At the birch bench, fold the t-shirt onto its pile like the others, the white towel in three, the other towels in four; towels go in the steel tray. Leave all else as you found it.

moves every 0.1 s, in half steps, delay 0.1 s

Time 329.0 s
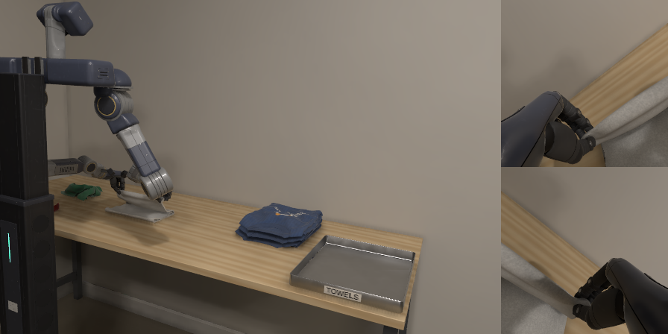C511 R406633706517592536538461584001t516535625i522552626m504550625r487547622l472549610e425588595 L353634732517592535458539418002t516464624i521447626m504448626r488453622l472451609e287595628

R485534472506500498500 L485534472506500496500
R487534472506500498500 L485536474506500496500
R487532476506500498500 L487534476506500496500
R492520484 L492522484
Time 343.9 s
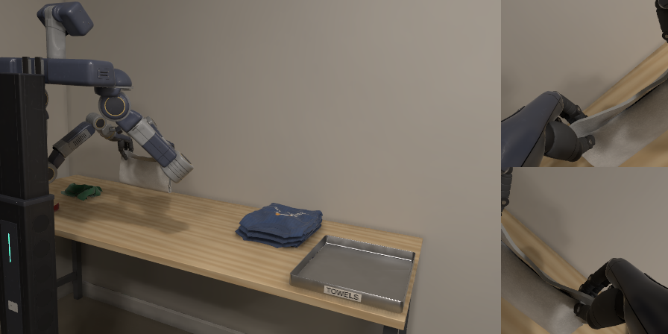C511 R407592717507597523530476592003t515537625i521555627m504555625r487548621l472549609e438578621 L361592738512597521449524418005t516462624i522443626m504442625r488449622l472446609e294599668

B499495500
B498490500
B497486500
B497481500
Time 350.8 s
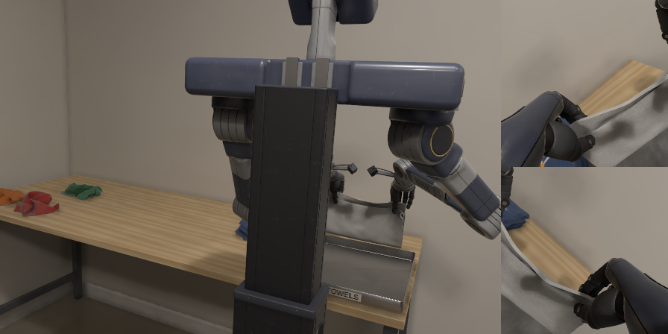C511 R632602600507597523529476593003t515537625i521555627m504555625r487548621l472549609e644570490 L586602621513597521449524417005t516462624i522443626m504442625r488449622l472446609e508588546

R527526533502502498500e497488526 L529528535500502500500
R523528529 L525528531
R517530521 L517530523502500498500
R510530516502500500500 L510532516504500498500
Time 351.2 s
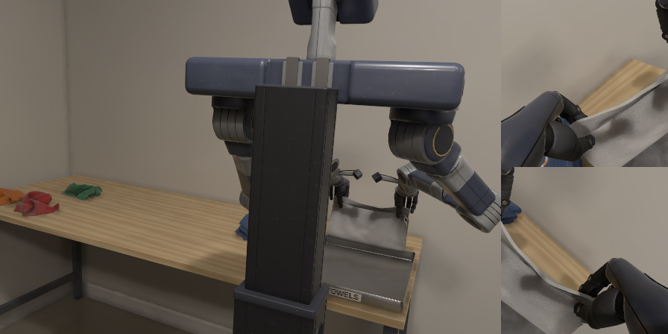C511 R638609608508597523530476592003t515537625i521555627m504555625r487548621l472549609e643568495 L592608629512597520449524417005t516462624i522443626m504442625r488449622l472446609e512584550

R506530510 L504532510
R502530506504500498500 L502530504502500498500
R498528500 L500528500502500498500
R496526494 L498526496504500498500
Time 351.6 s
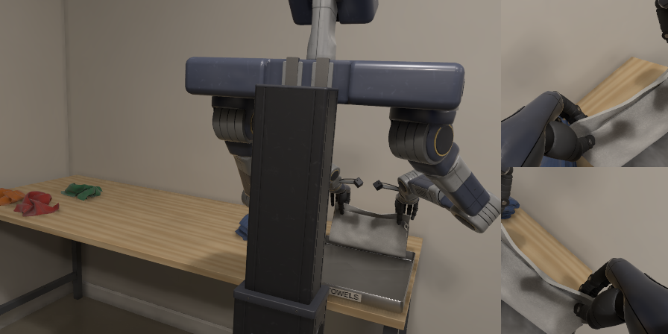C511 R640616611508597525529474592003t515537625i521555627m504555625r487548621l472549609e640571495 L594615632513597522449525418005t516462624i522443626m504442625r488449622l472446609e512585550

R496524492504500500500 L496524492
R494520490 L494522490502500498500
R496510492 L496512494
R498502496 L496502498
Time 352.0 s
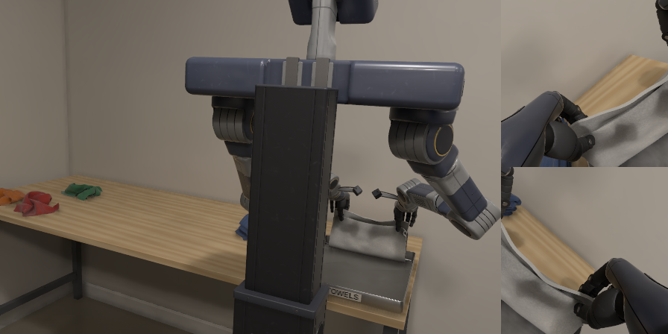C511 R639621609508596526529472592003t515537625i521555627m504555625r487548621l472549609e639574493 L593621631515596523449528418004t516462624i522443626m504442625r488449622l472446609e511586548

hold
hold
hold
hold
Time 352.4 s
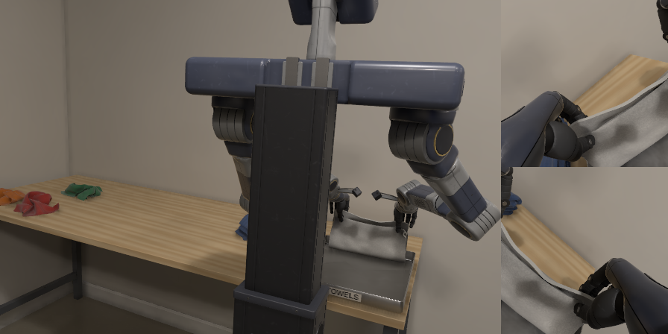C511 R639621609508596526529473592003t515537625i521555627m504555625r487548621l472549609e639574493 L593621631515596523449528418004t516462624i522443626m504442625r488449622l472446609e511586548

R498496498
L498496496
R498496498
hold
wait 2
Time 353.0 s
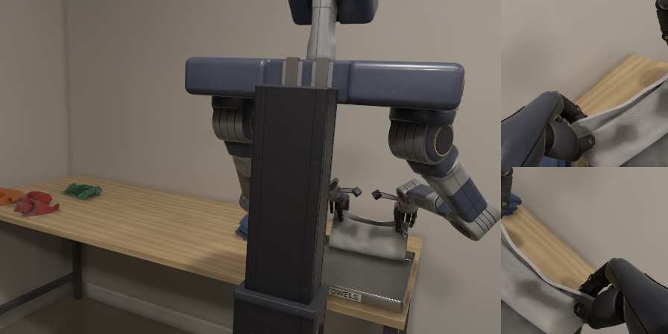C511 R639621609508596526529472592003t515537625i521555627m504555625r487548621l472549609e639574493 L593621630515596523449528418004t516462624i522443626m504442625r488449622l472446609e511587547

hold
R490504484502500498500 L490504486502500500500
R483510473504500498500 L483510475504500498500
R481514469504500498500e491524470 L481514469504500498500
R483514469504500498500e491522472 L481514471504500498500
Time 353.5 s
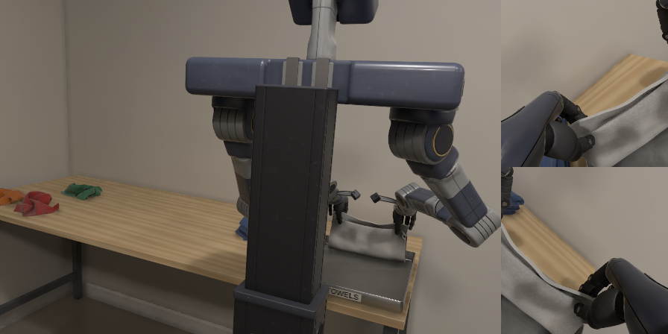C511 R637623605509595528529470591003t515537625i521555627m504555625r487548621l472549609e637578488 L591623626515595525450530419004t516462624i522443626m504442625r488449622l472446609e508590543

R483518469504500498500e485524470 L483518471504500498500
R483520471504500498500e481524471 L483520471504500498500
R483522471e479524471 L483522471
R483524469504500500500e477524471 L483522471502500498500
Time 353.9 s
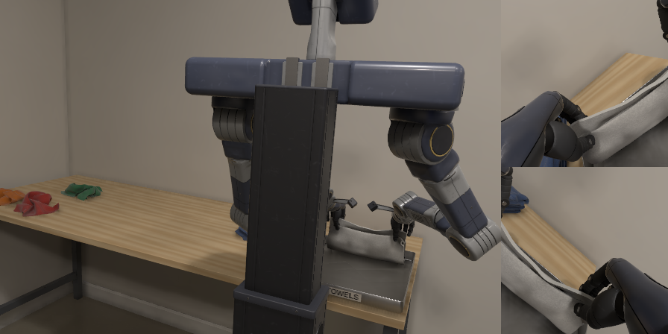C511 R633627599510595531529467590003t515537625i521555627m504555626r487548621l472549609e633584481 L588627620517595528450532420004t516462624i522443626m504442625r488449622l472446609e504594536

R485524470t501513496e477524471 L483522471504500498500
R485524472502500500500e475522475 L483526471
R485526474502500498500e475520477 L485528474502500498500
R487528474i499489496e475518477 L487528476
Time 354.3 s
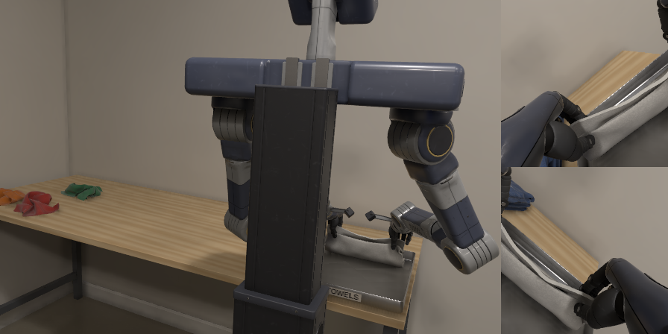C511 R631633593511594533529465589003t515537625i521555627m504556626r487548621l472549609e628589474 L585633614518594530451535420004t516461624i522443626m504442625r488449622l472446609e501597529

R487530476502500500500e473518479 L487528476
R487528476e473516479 L487528476502502500500
R489528478e475512483 L489530478
R491528482e480510489 L489528482500500500500
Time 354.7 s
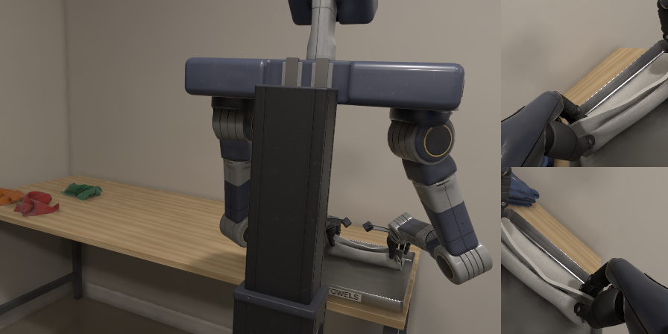C511 R628639588511593534529464589003t515537625i521555627m504556626r487548621l472549609e622592469 L582639610518594530450535421004t516461624i522443626m504442625r488449622l472446609e498598524

R492528484e484508493 L492526486l500501500
R492526486498500500500 L492528486
R494526486 L492526486498500500500
R494524486498500500500 L492524488
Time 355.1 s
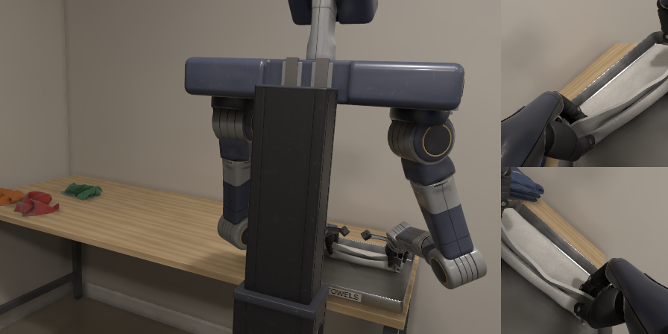C511 R627646585511594533529465589003t515537625i521555627m504556626r487548621l472549609e618594467 L581646607518594529450535421004t516461624i522443626m504442625r488449622l472447609e497599521

R496514490 L494514492
R498504496 L498504496
hold
hold
hold
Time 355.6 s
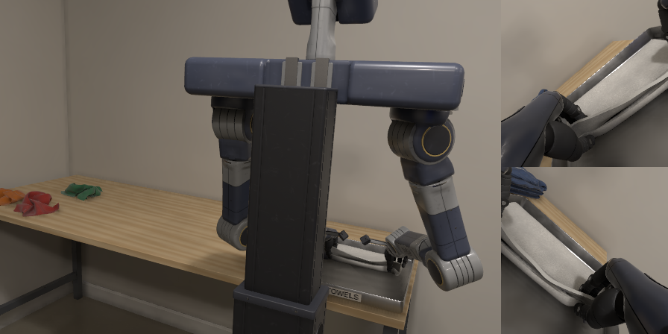C511 R626648584511594532529466589003t515537625i521555627m504555626r487548621l472549609e617595467 L580648606518594529450534420004t516461624i522443626m504442625r487449622l472447609e497599521

hold
R500500498
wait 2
R498500498i500490497 L498498496i499509497l500499500
R498498496498500500500t501505498i500497499m500502500r499507501l498507501 L496498494498500502500t500497498i499502498m500498500r500494500l499494501
R496498492498500502500t500491500i500511500m500512500r499517502l498516502 L496498494t499511500i500490499m500489500r500487501l499485501
R496498492498500502500t499482500i499518500m500520500r500528502l499524501 L498496494498498502500t499520500i500486499m500484500r500477500l500480500
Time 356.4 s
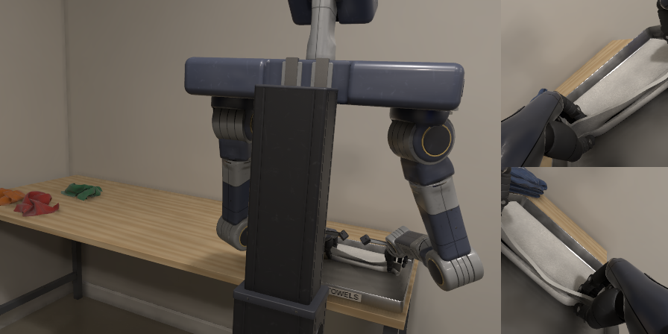C511 R626648584510594531529467590007t515536624i521557627m504559625r487555622l471556610e617595466 L580647605517594528450533420008t516463624i521440626m504439625r487443622l471441610e497599520

R496496494t500480500i499520499r500520500l501519499 L498498492t499521501i500482500
R496494496498500500500t500486500i500514499r501509498l502510499 L498498494498500500500t500513500i500488500m500491500r500489499l500488499
R496496494t500495500i500506499r501505498l502508499 L496496494498500500500i500494500r500495499l501493499
R498498494498500502500t500499500l501505499 L496496494498500502500i500499500
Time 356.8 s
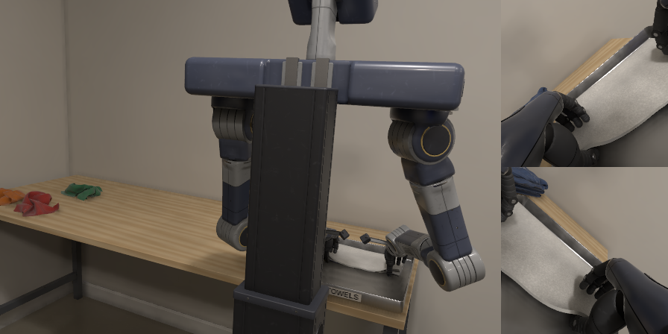C511 R626647583510595530529468590044t515517625i521577626m504576626r487574622l472575610e617594466 L580647604517595527450532419044t515482624i521423625m504424625r487425622l472423609e497599520

R498498496i500499500r500503500
hold
R498498498
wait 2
R496480496496500500500 L498482496496500502500
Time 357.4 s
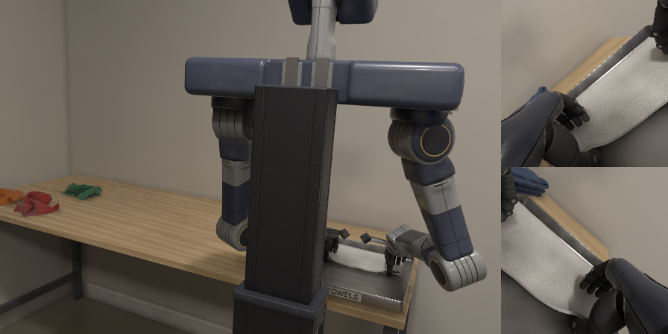C511 R625647582509595530529469590044t515517625i521576626m504576626r487577621l472579609e618594466 L579647603516595526450531419044t515483624i521424625m504424625r487423622l473421609e497599520

R496462492492500500500 L496464492494500502500
R496456490492500502500 L494454490492500504500
R494452488492500502500 L492452488492500504500
R496446486488502502500e538482509 L490444490490500504500
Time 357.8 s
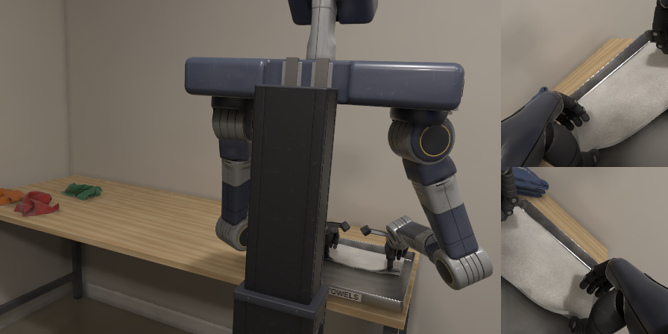C511 R625640581508596525530474592044t515517625i521576626m504576626r487577621l472579609e623592465 L578640602513597522449525418044t515483624i521424625m504424625r487423622l473421609e496599520

R497440484486502504500 L488440488488498506500
R495434482486502506500 L486434488488496508500
R497430480486504504500 L484432487486496508500
R497428476486504504500 L482430485488498508500
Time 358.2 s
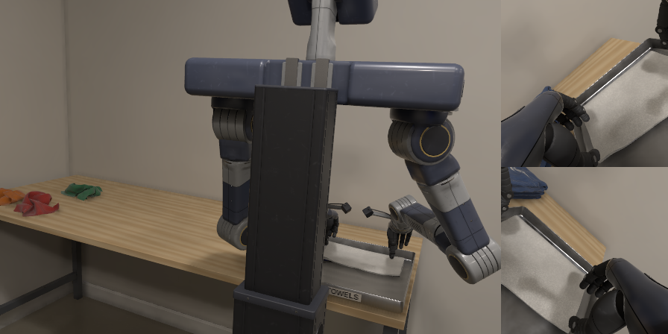C511 R624626577505599515532484593044t515517625i521576626m504576626r487577621l472579609e630588468 L576626599508599514450516415044t515483624i521424625m504424625r487423622l473421609e498599524

R495428472486502504500e535474517 L477428483488498508500
R495428468488500504500e536472513 L475428479488498506500
R495428466490500504500e532474511 L473426477490500506500
R495426464490500504500 L471426475490500506500
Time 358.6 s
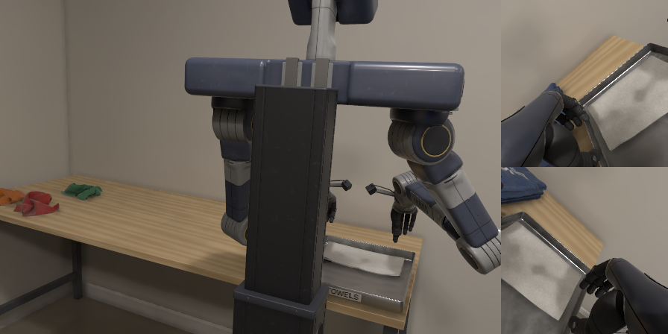C511 R623611570502600506534494594044t515517625i521576626m504576626r487577622l472579609e637583470 L571611595503600505450506413044t515483624i521424625m504424625r487423622l473421609e500597529

R495432464490500502500 L471432477490500504500
R495458478492500502500 L482458485
R498484492 L492486494498500502500
hold
